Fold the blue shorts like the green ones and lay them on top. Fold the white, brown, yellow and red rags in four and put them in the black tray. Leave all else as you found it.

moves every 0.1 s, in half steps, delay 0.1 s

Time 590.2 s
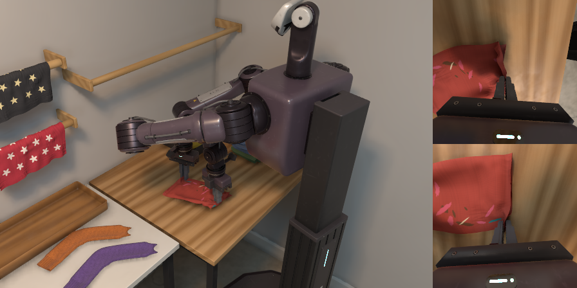C532 R474750579500600494411503545005e539650600 L508746539507600500566496425002e443653503

L513494499505480504500
L513496499504480507500
L515498498505478509500
R504502500 L515500498505478509500e509510530
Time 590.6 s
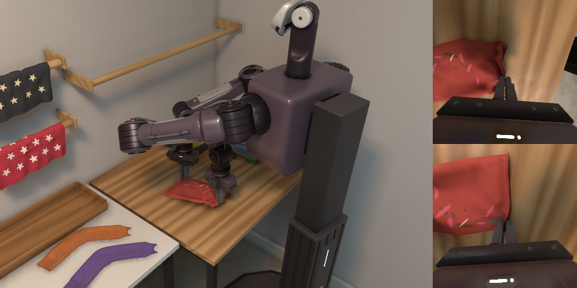C532 R474750579500600494411503545005e539650600 L510745539502600505577502437002e444655506

L513500499505480509500e509500541
R504502500498500501495 L513502499505480509500e513496551
R504502500 L515502498504480507500e516492556
L513504499502480508500e517496555
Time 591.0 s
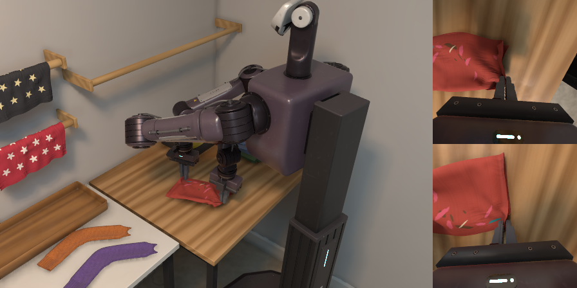C532 R474750579500600493411503545005e539650601 L513745538495599509586509450002e447656515

L511504498501484506500e520498544
L509504499502488503500e515494533
L506502499502492503500e510494524
hold
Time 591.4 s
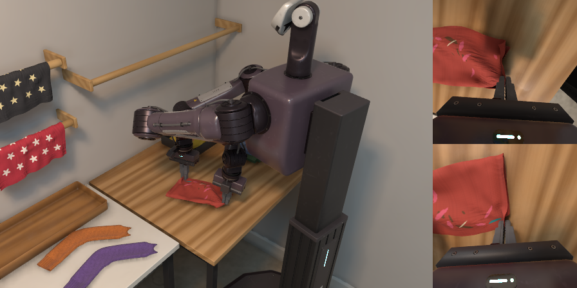C532 R474750579500600493411503545003e539650601 L514746538490599510591513460002e451655526

hold
L504500500500498500500
hold
L503498501
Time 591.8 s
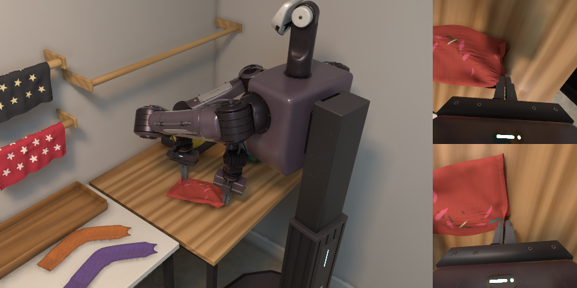C532 R474750579500600493411503545003e539650601 L515746538490599510591514462002e452655527

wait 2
L502498499500502500500
L497498499499508498500
L492498498495516496500
L489498497494522494500
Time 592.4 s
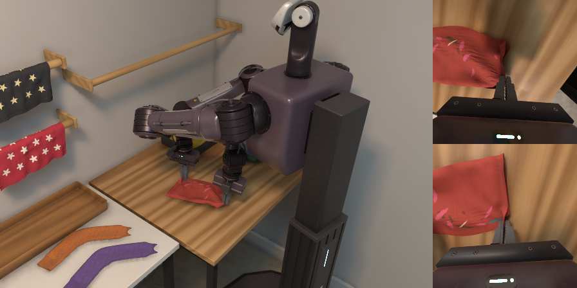C532 R474750579500600493411503545003e539650601 L514746539490599510590513459002e451655526

L486496499495526491500
L486496499494530490500
L487496501492530491500
L485496502493530493500
